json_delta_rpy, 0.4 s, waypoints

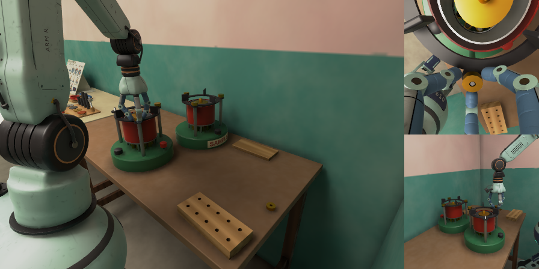R 310 84 221, 0 0 -100, 39 -92 0, 31, tips 0 -24 146, 21 12 146, -20 12 146. Base. Camera -246 -485 506, 79 44 -43, 48 -88 -2

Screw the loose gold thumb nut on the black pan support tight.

{"arm": {"position": {"x": -0.1, "y": 0.0, "z": -0.1}, "rotation": {"roll": 0.0, "pitch": 0.0, "yaw": 51.6}, "grip": 0.23, "thumb": {"thumb_x": 0.0, "thumb_y": -0.2, "thumb_z": 0.0}, "index": {"index_x": 0.1, "index_y": 0.2, "index_z": 0.0}, "middle": {"middle_x": -0.4, "middle_y": 0.1, "middle_z": 0.1}}, "base": {"forward": 0.0, "left": -0.1, "turn_left": 0.0}}
